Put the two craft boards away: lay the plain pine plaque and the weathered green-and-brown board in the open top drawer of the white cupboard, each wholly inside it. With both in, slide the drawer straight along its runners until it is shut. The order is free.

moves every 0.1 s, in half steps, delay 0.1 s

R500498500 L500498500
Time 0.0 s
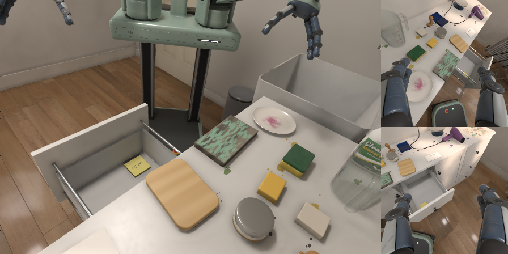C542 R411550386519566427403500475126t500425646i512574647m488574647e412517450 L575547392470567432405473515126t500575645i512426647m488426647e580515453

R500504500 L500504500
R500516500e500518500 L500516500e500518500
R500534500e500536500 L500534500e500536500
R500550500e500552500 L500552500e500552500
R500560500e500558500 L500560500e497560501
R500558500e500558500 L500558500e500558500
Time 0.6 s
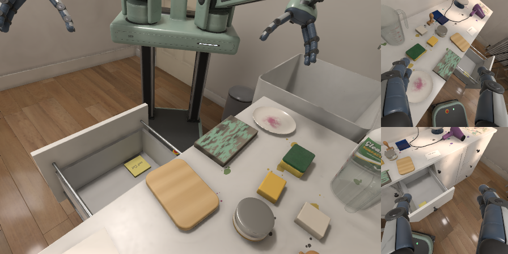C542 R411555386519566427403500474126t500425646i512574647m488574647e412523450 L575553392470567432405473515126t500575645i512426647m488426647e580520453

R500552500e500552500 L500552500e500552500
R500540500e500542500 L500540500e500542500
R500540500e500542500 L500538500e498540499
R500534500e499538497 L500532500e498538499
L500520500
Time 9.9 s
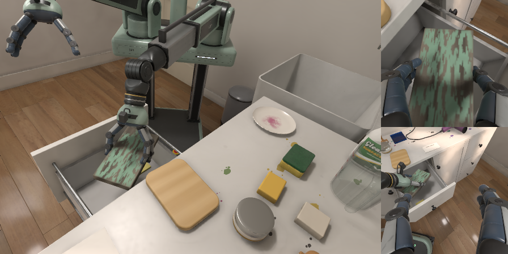C542 R411570386519566427403500474126t500425646i512574647m488574647e412537450 L470629349493583444402505520100t500560646i512448648m488439647e484574406

L540588472
L541584469
L544582468
L544580468
L544580468
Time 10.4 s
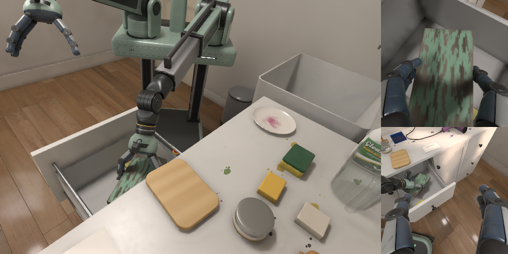C542 R411570386519566427403500474126t500425646i512574647m488574647e412537450 L478650342493583444402505520100t500560646i512448648m488439647e490592400

L544580468
L542570467
L542556467
L533548473
L525544481
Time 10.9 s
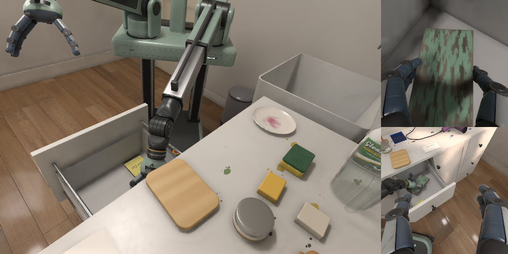C542 R411570386519566427403500474126t500425646i512574647m488574647e412537450 L488667335493583444402505520100t500560646i512448648m488439647e498607392

L511542490
L504532495
L502518501
L501508503
hold
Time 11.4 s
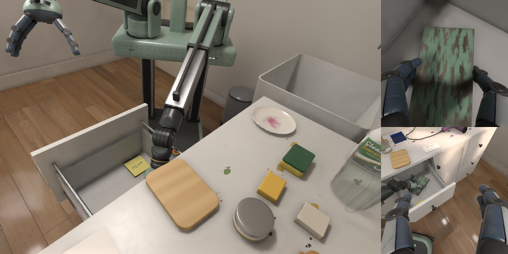C542 R411570386519566427403500474126t500425646i512574647m488574647e412537450 L490674333493583444402505520100t500560646i512448647m488439647e500615389

hold
Lt500484501i500508500m500516501
Lt500501500i500500501m500500501
Lt500502500i500498500m500498500
Lt500504500i500495500m500496500
Lt500509500i500484500m500490500
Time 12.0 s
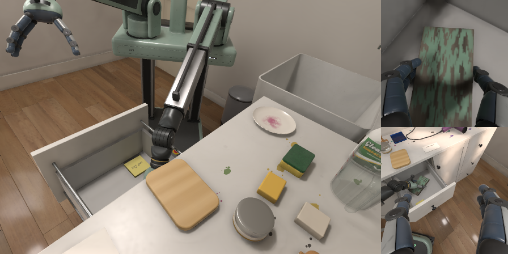C542 R411570386519566427403500474126t500425646i512574647m488574647e412537450 L490674333493582444402506520103t500563646i512448647m488437647e500615390

Lt500520495i500473496m500478493
Lt500519494i500469492m500482494
Lt500511495i500480493m500491496
Lt500504498i500493497
Li500501500
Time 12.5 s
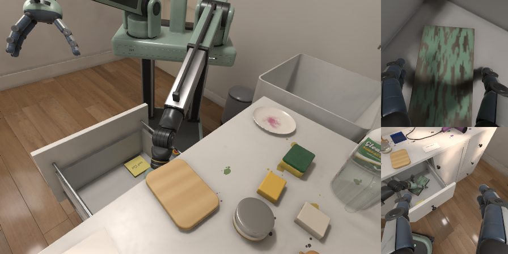C542 R411570386519566427403500474126t500425646i512574647m488574647e412537450 L490675333493583444402505520126t500583641i512416642m488417642e500615389

hold
hold
hold
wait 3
L500486500
L499466502
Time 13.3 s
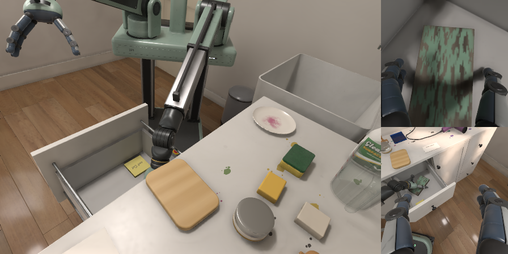C542 R411570386519566427403500474126t500425646i512574647m488574647e412537450 L490675333493583444402505520126t500584641i512417642m488417642e500615389

L491450509
L476444522
L462434533
L453420539
L450406540
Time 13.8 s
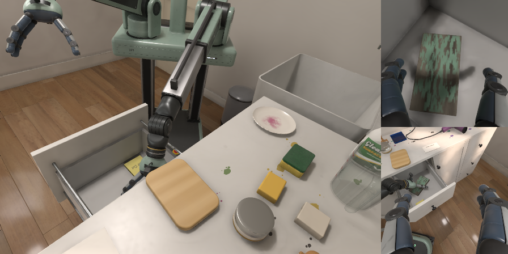C542 R411570386519566427403500475126t500425646i512574647m488574647e412537450 L485663337493583444402505520126t500584641i512417642m488417642e498606393

L447398541
L449394542
L447394541
L453392538
L461388530
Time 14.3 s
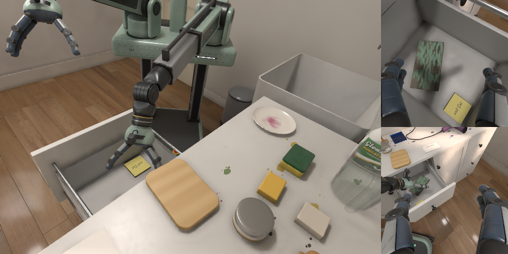C542 R411570386519566427403500474126t500425646i512574647m488574647e412537450 L473640346493583444402505520126t500584641i512417642m488417642e488587402

L472382522
L486378511
L498376504
L509376495498498499500
L526392482494492499500
